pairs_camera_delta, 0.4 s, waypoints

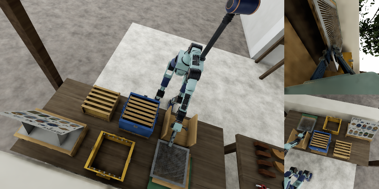R 236 415 1168, -41 89 -19, 2 -20 -98, 12. Base. Camera 1228, 15 -54 -83

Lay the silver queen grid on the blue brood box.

position x=+7 y=-26 z=-42 rotation rx=-8.2 ry=-2.9 rz=+0.5 grip=-12 | base forward=+0 left=+0 turn_left=+0.0
